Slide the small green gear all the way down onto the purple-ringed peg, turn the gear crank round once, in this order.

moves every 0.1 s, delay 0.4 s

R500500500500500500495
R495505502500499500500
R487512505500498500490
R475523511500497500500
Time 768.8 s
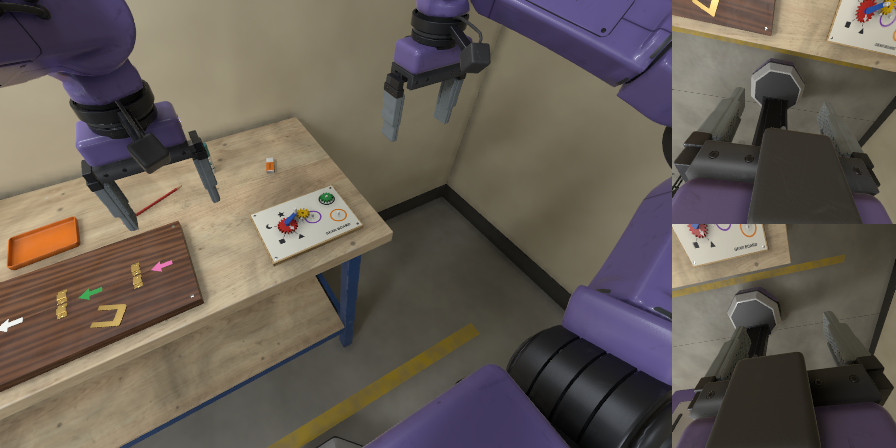C550 R531574364500600500588500548094e593542314 L444578323500600500588500548094e434511241

R464532515500495500489
R456539519500494500500 L499500500
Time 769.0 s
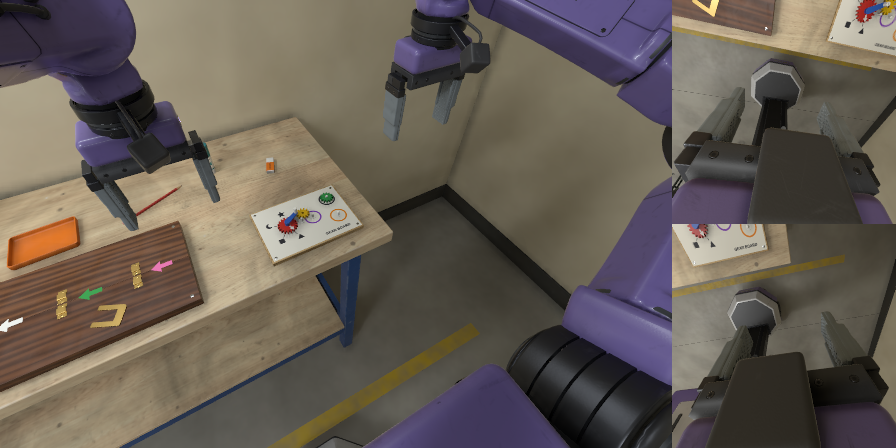C550 R531574364500600500588500548089e593542314 L444578323500600500588500548094e434511241

R452543520501494500490
R451544520501494501500
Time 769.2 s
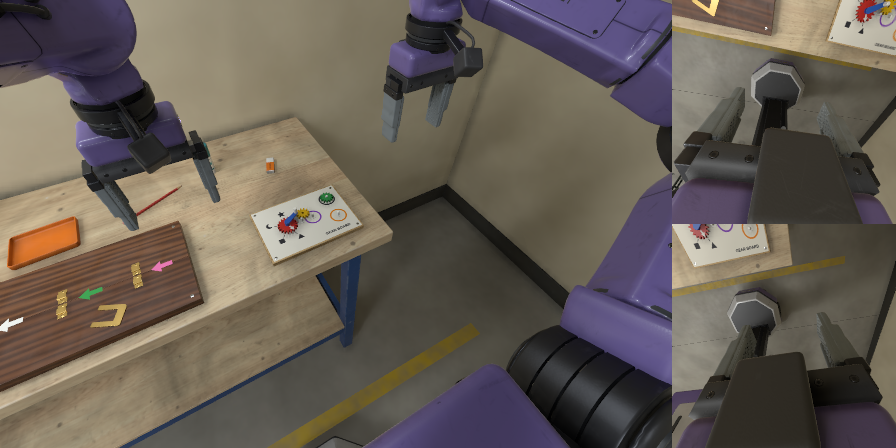C550 R529575365500600500587500549079e592542315 L444578323500600500588500548094e434511241

R451545520501494501491
R453546520500494501500
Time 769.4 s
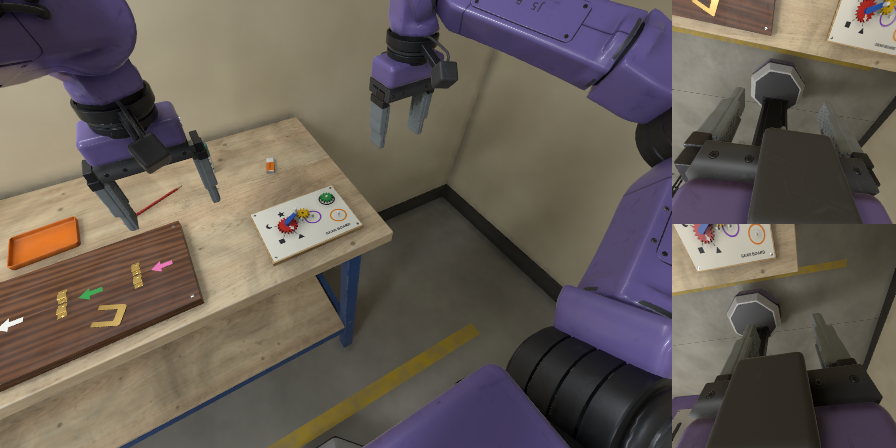C550 R522581368500600500586500552068e589542317 L444578323500600500588500548094e434511241

R455548519501494501491
R459552517501494501500
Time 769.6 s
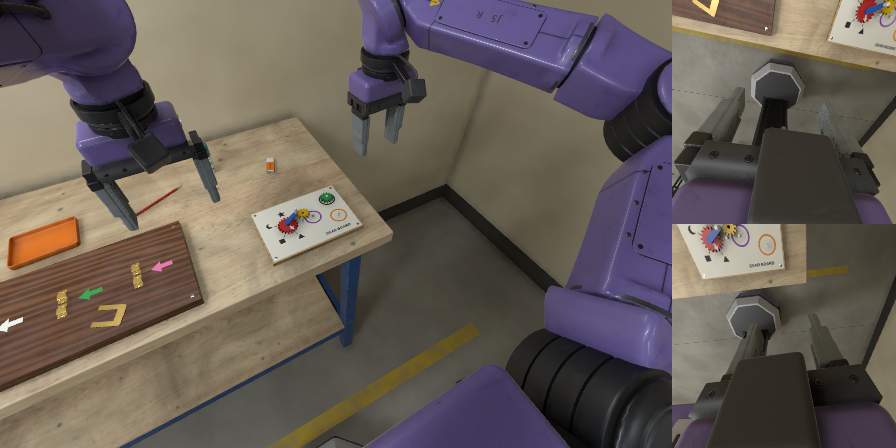C550 R514589371501600499584499555058e583542321 L444578323500600500588500548094e434511240

R464556515501495501500
R472560512500496501500
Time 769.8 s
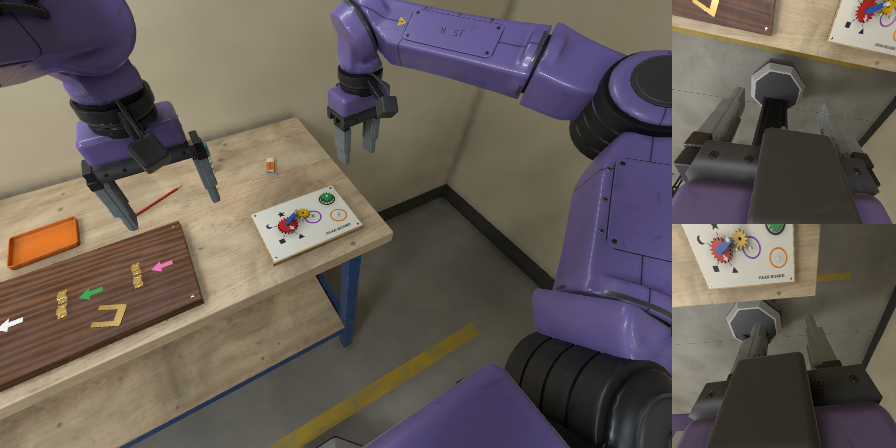C550 R506596375501600500582500558049e576544326 L444578323500600500588500548094e434511241

R479561509501497501500e479532512
R487555505501498501500e490540511
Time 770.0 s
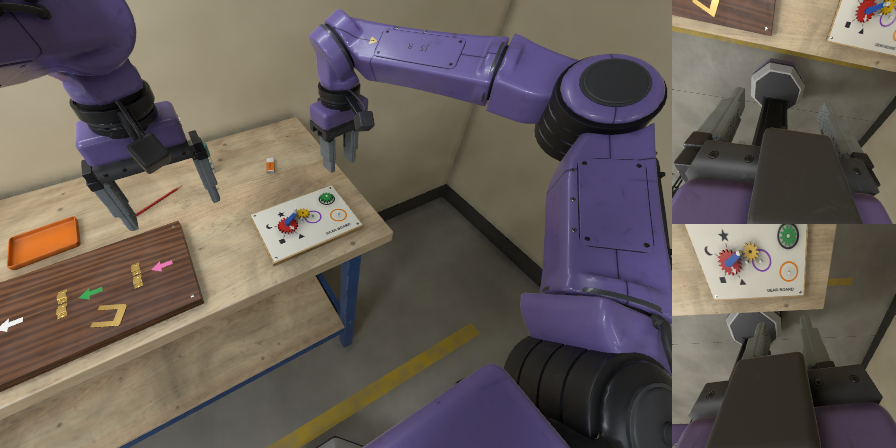C550 R500603377501600499580500560040e568546329 L444578323500600500588500548094e434511241

R493546503e500543508
R498533502e502537506
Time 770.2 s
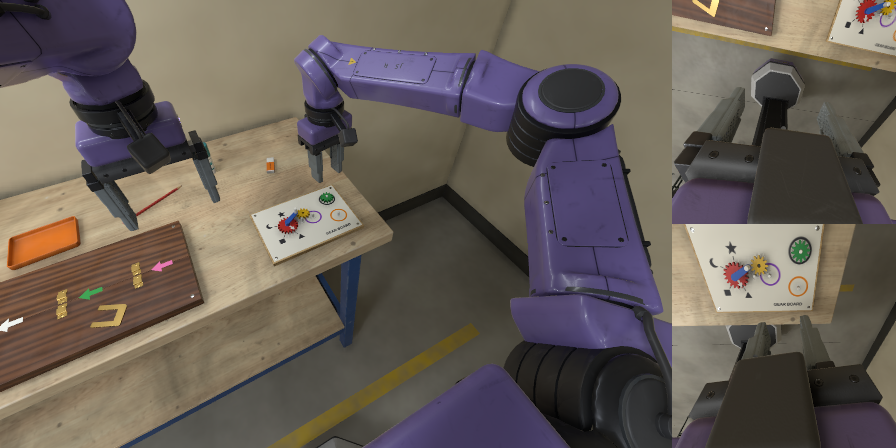C550 R494612380501600500578500562040e562550332 L444578323500600500588500548094e434511240

R500523501e503527503
R500514500e503517501
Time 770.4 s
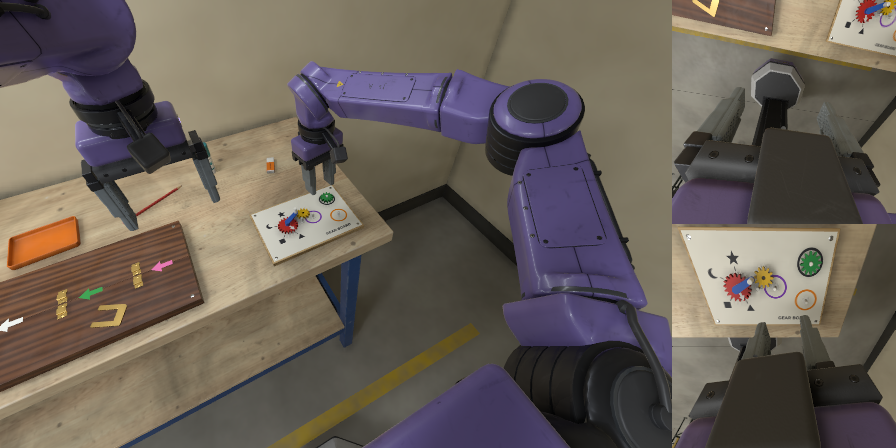C550 R489625382501600499577500564040e557555335 L444578323500600500588500548094e434511240

R500509500
hold
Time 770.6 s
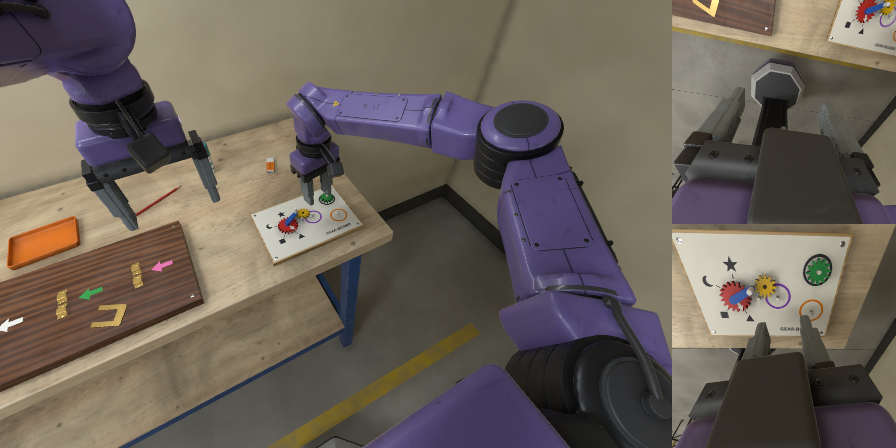C550 R488633382500600500576500565040e556562336 L444578323500600500588500548094e434511240

hold
hold
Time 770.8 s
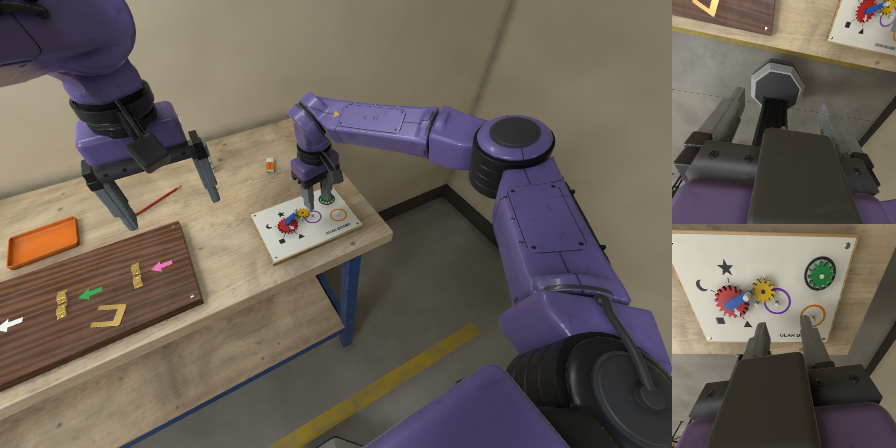C550 R488636382500600500576500564040e556567337 L444578323500600500588500548094e434511240

R500502499
R500512499e500512501
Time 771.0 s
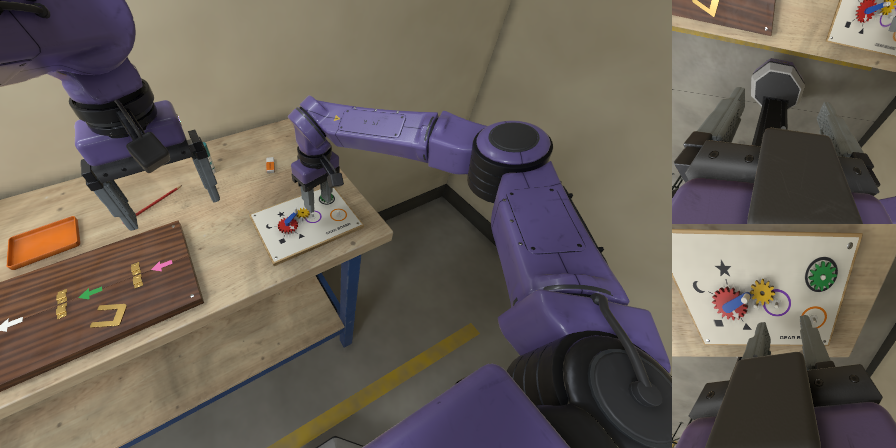C550 R488638383500600500576500564040e557569337 L444578323500600500588500548094e434511240

R501522500e501522500 Le500499500
R501528500e500526500
R501526501e501523499
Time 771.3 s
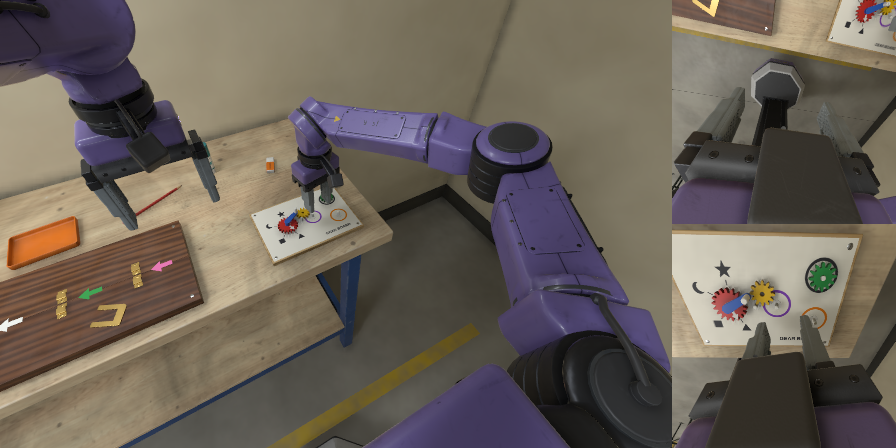C550 R488638383500600500576500564040e557570337 L444578323500600500588500548094e434511240

R499520502
R496513504
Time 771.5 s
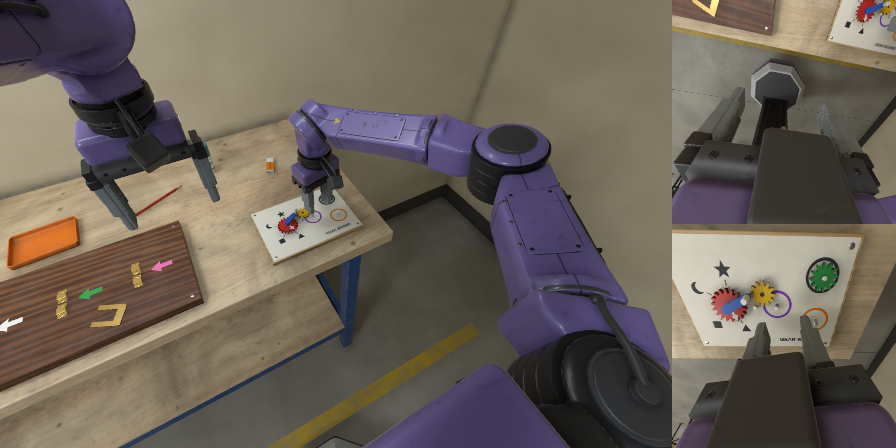C550 R487639383500600500576500564040e557570337 L444578323500600500588500548094e434511241

R493506506
R492503508
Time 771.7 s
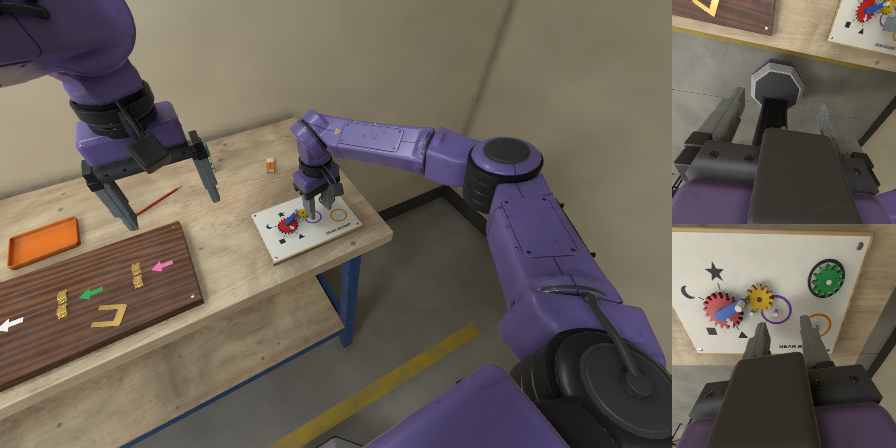C550 R488645383500600500576500564040e557576337 L444578323500600500588500548094e434511240

R492501509
R493500509
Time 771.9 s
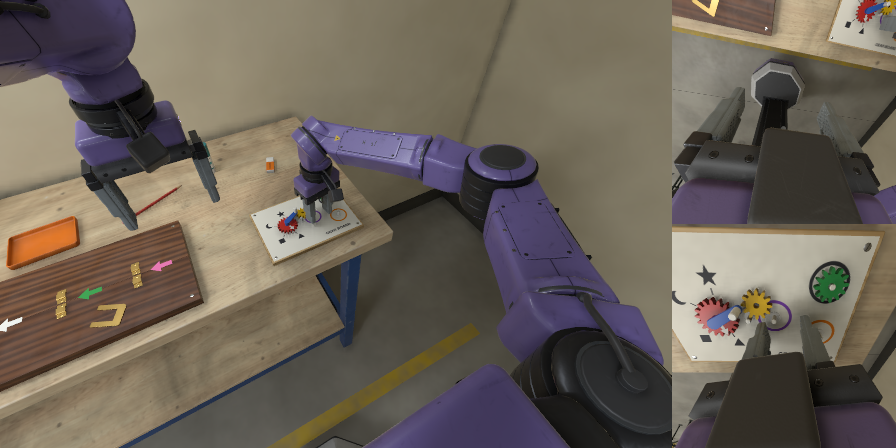C550 R488648383500600500576500564040e556578337 L444578323500600500588500548094e434510240

R495499507
hold
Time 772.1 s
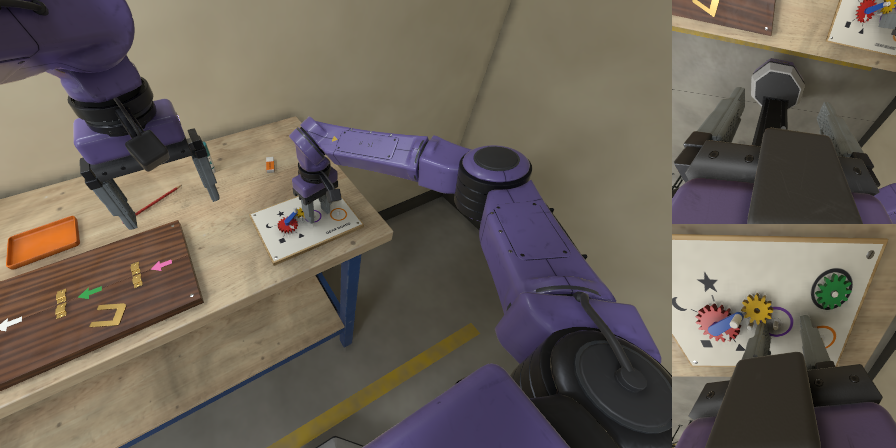C550 R486649384500600500577500564040e555579337 L444577323500600500588500548094e434511240

hold
hold
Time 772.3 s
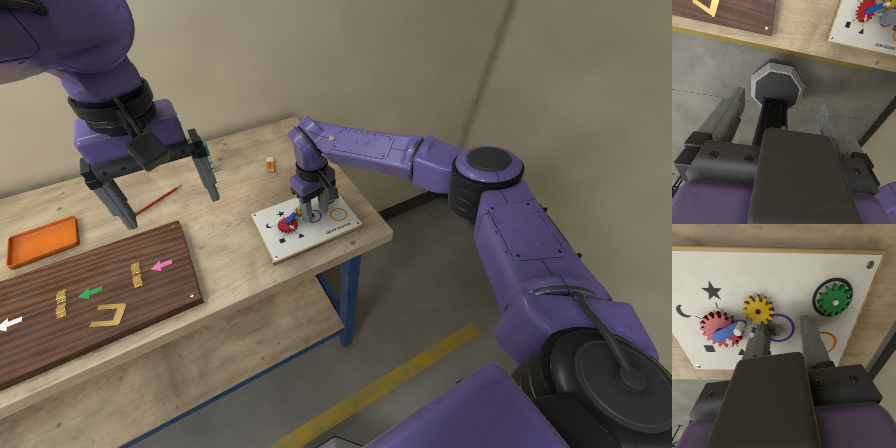C550 R485649386500600500576500564040e553579337 L444578323500600500588500548094e434511240

R501496499
R502491498
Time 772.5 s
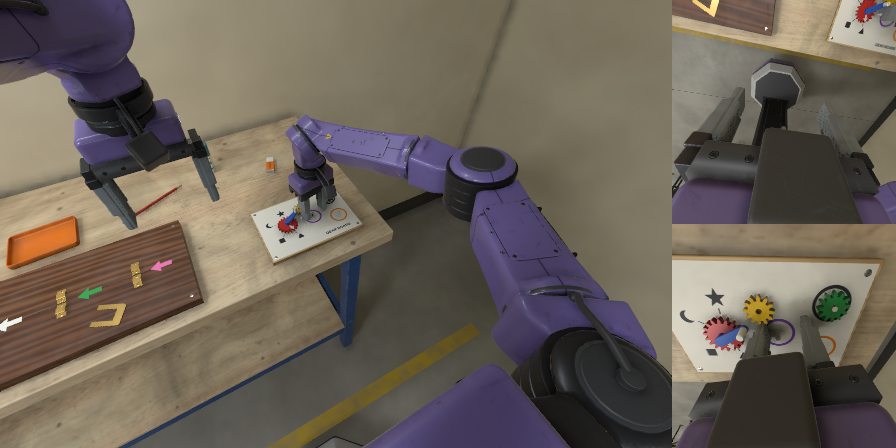C550 R484649387500600500576500564040e550580337 L444578323500600500588500548094e434511240

R502482498
R502476500500499500504
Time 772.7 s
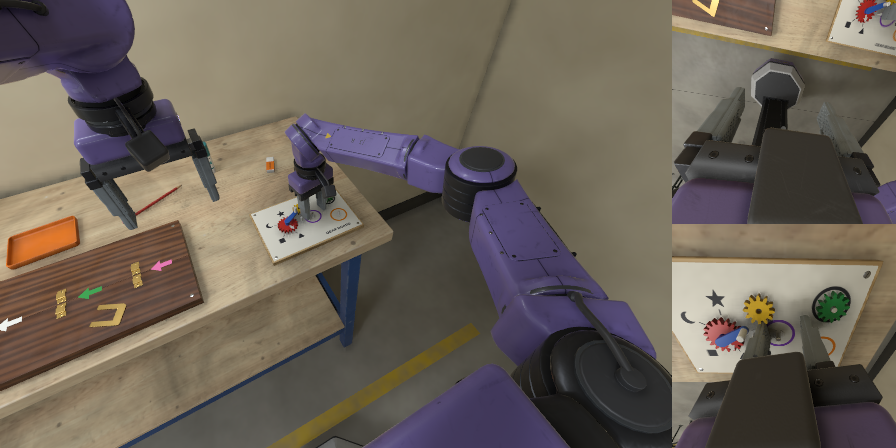C550 R484649387500600500576500564040e550580337 L444578323500600500588500548094e434511240

R508473510500495500500
R514475521500491500500
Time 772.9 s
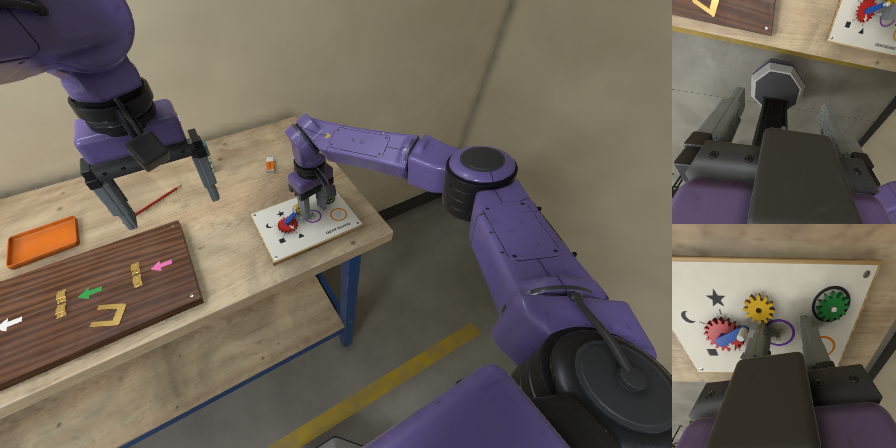C550 R484648387500600500576500564040e550579337 L444578323500600500588500548094e434511240

R519484528500489500500
R518493527500488500500
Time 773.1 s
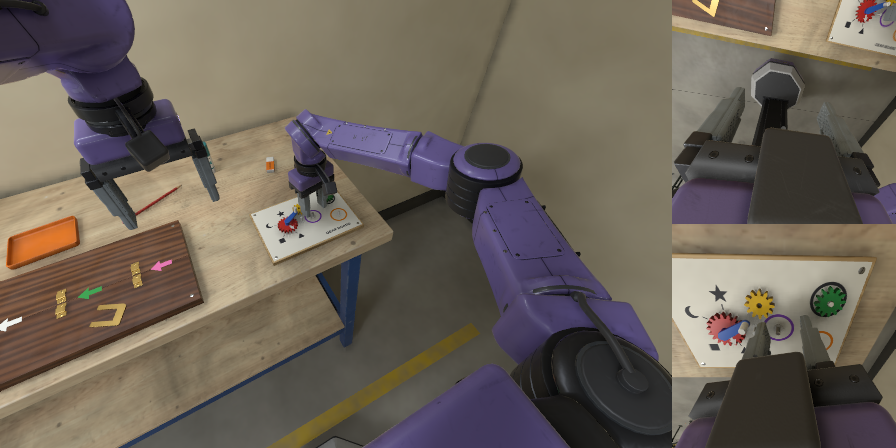C550 R485646387500600500576500564040e551578337 L444578323500600500588500548094e434511240

R514499521500491500500
R510500515500493500500
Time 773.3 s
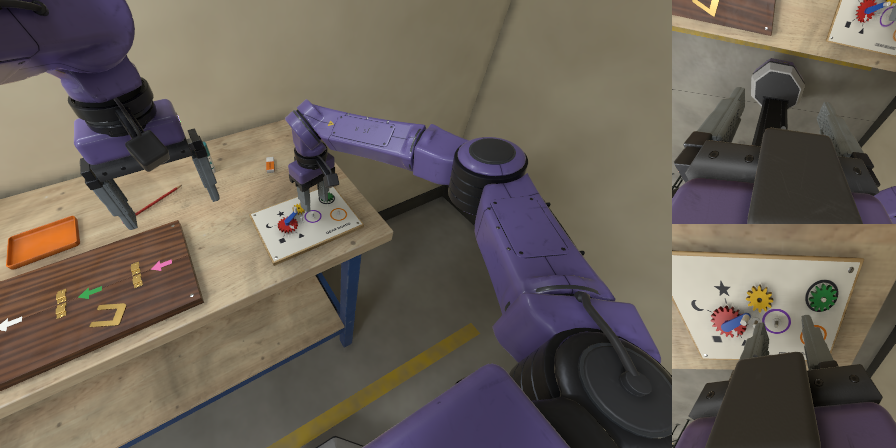C550 R486641388500600500574500567044e552576338 L444578323500600500588500548094e434511241

R505500509500496500500
R503501506
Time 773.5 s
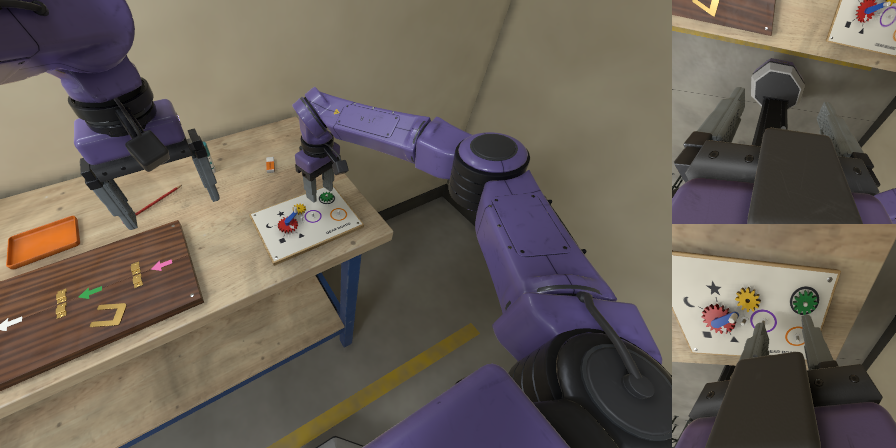C550 R489638393500600500570500572044e552574337 L444578323500600500588500548094e434511241

hold
hold
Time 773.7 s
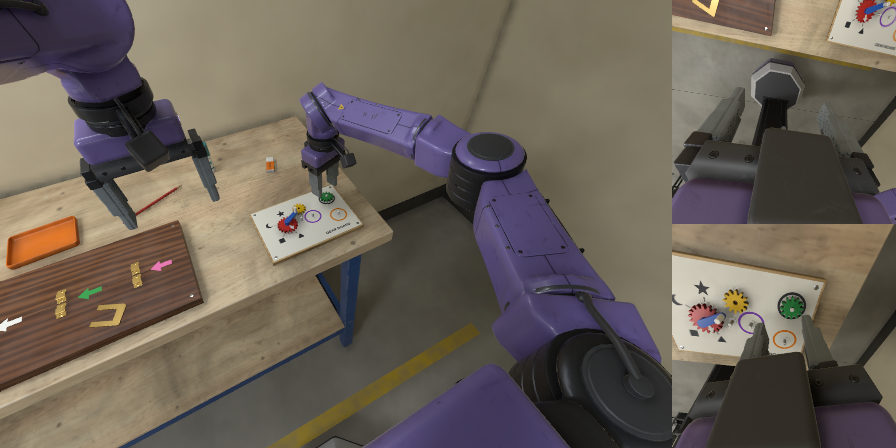C550 R491638396500600500566500575044e551574337 L444578323500600500588500548094e434511240

hold
hold
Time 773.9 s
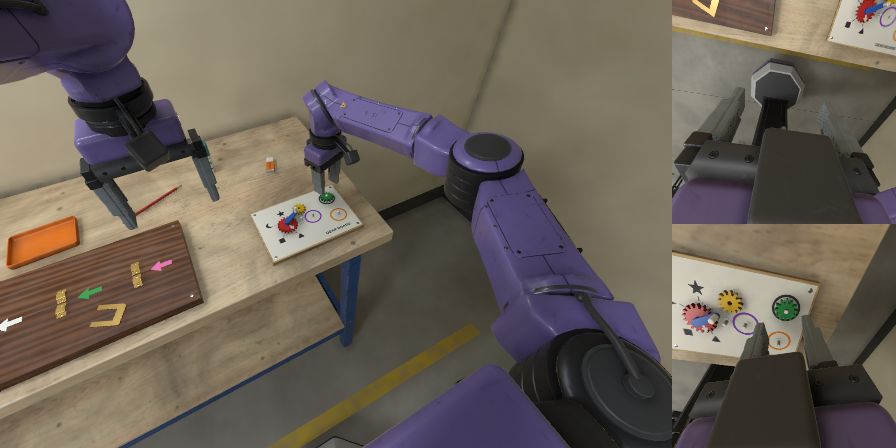C550 R492638398499600500564500577044e550574337 L444578323500600500588500548094e434511240

R500509500
R500518500
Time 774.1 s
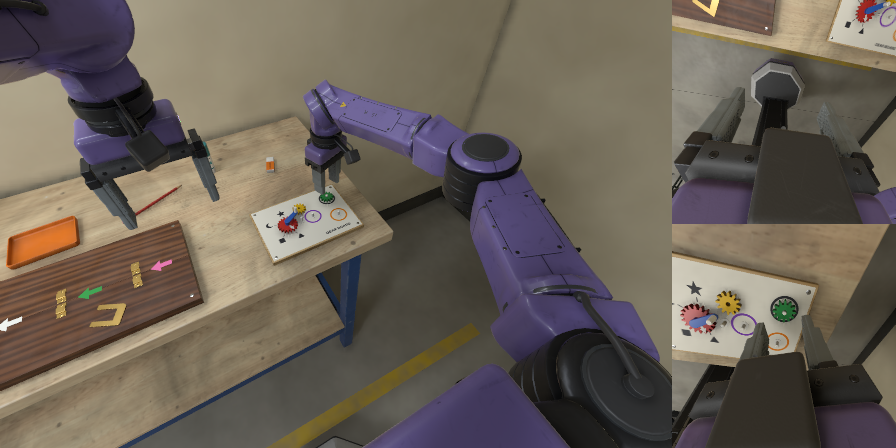C550 R493638399500600500563500577044e549574337 L444578323500600500588500548094e434511240

R500525500
R500524500
R500520500
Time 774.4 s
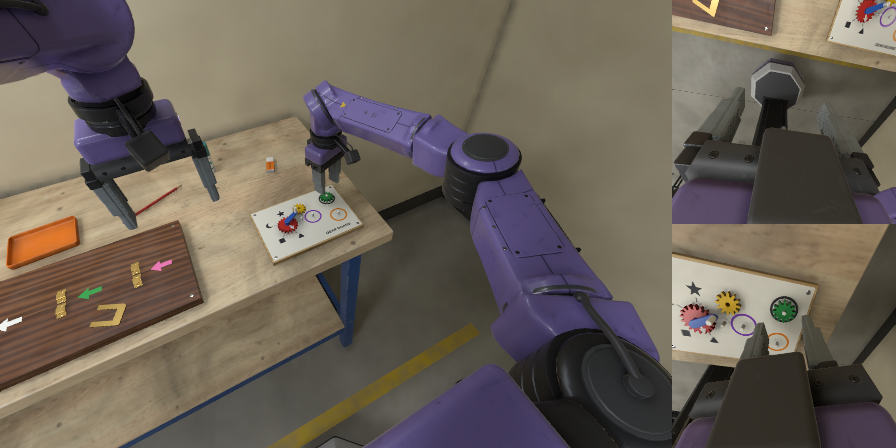C550 R493638399500600500563500577044e549574337 L444578323500600500588500548094e434511240

R500516500
R500510500
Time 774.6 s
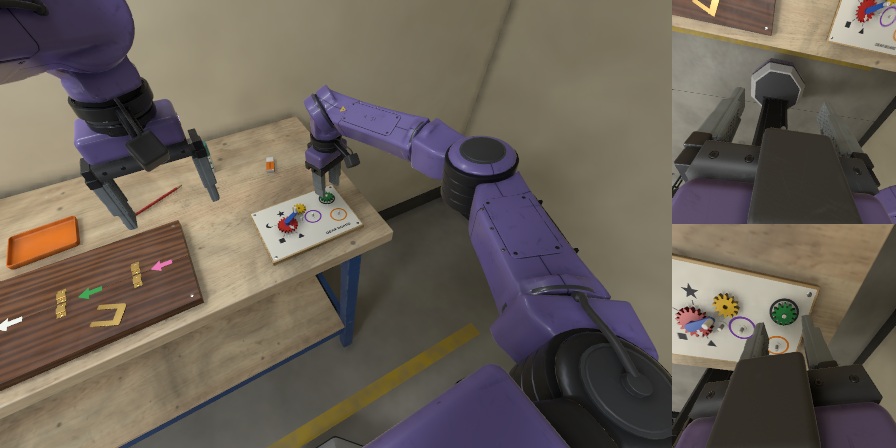C550 R493640399500600500563500577044e549575338 L444578323500600500588500548094e434511241

hold
hold
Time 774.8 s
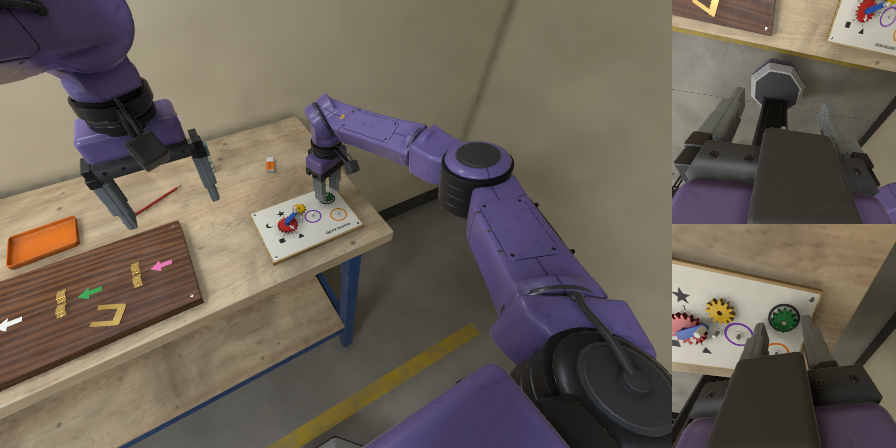C550 R493646399500600500563500577044e548577337 L444578323500600500588500548094e434511240

R500499500500501500460
R500499499500501500460
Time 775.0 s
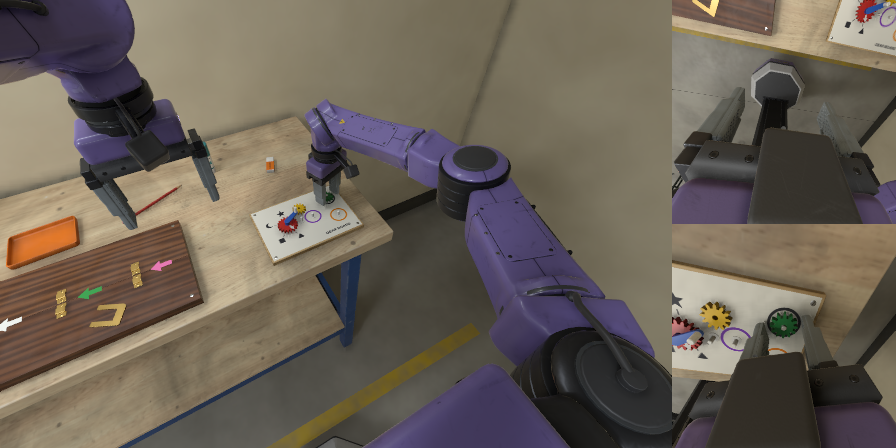C550 R493649399500600500563500577044e548579337 L444578323500600500588500548094e434511240

R500499499500500500467
hold
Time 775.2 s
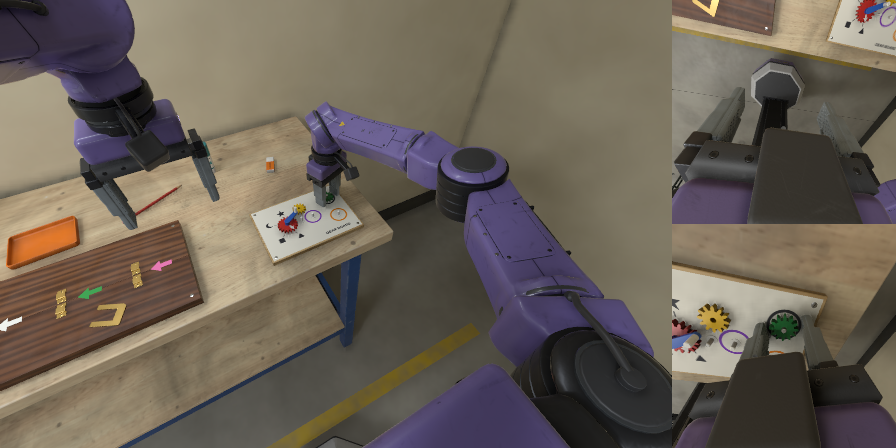C550 R493649399500600500563500577044e548580337 L444578323500600500588500548094e434511240

hold
hold
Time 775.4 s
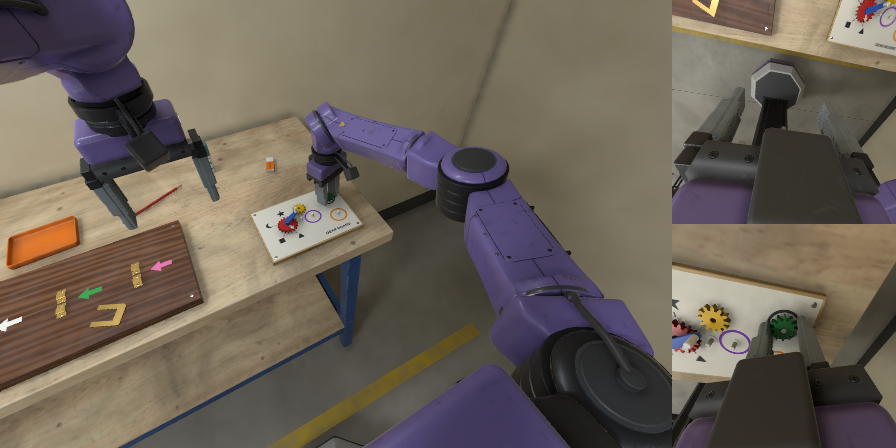C550 R493649399500600500564500577033e548580337 L444578323500600500588500548094e434511240

hold
R499494500
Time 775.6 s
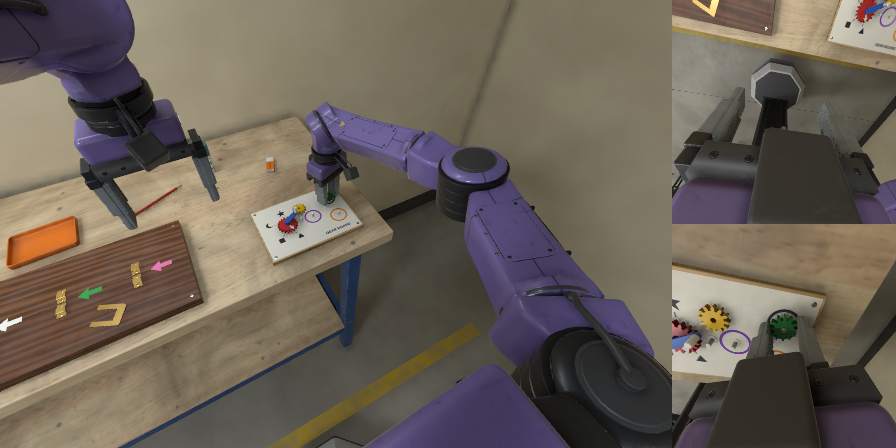C550 R493649399500600500564500577033e548580337 L444578323500600500588500548094e434511240

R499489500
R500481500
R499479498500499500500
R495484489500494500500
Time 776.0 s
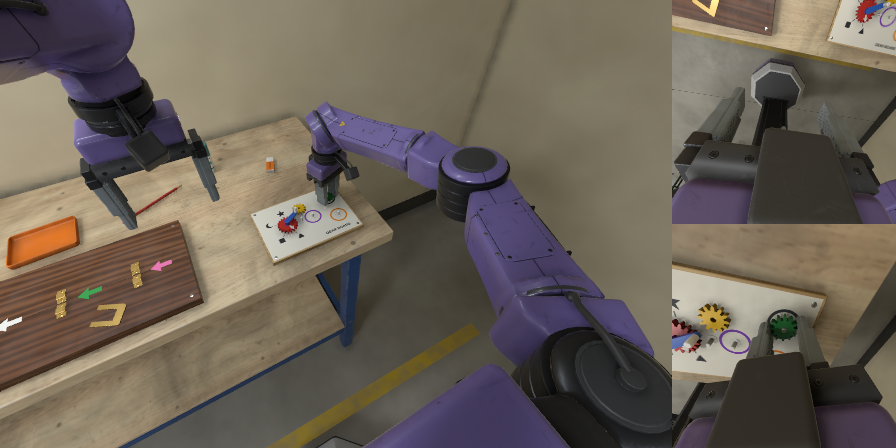C550 R493649399500600500564500577033e548580337 L444578323500600500588500548094e434511240

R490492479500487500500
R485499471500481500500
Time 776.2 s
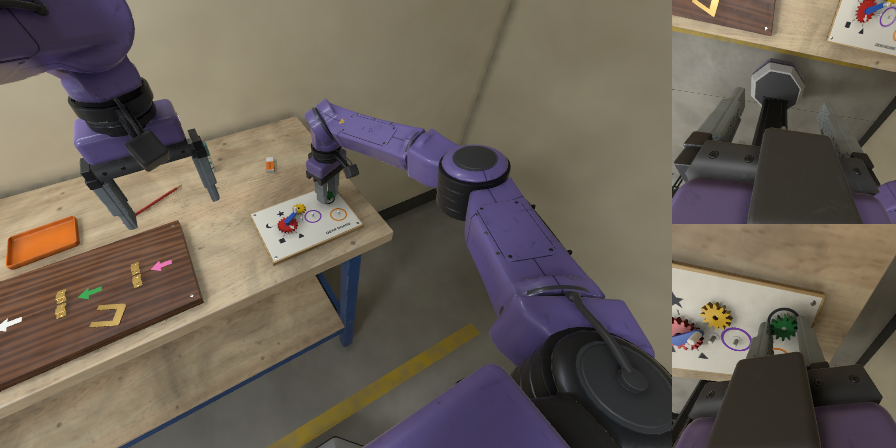C550 R493647399500600500564500577033e548579337 L444578323500600500588500548094e434511240

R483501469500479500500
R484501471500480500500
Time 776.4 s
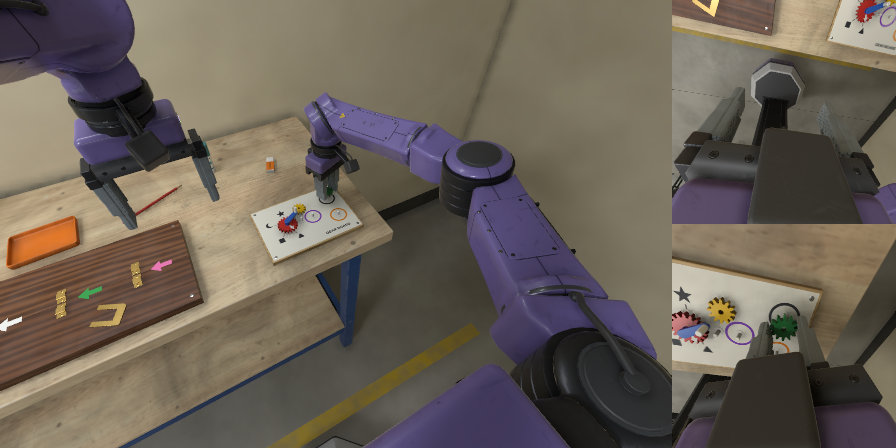C550 R493644399500600500563500577033e548577337 L444578323500600500588500548094e434511240

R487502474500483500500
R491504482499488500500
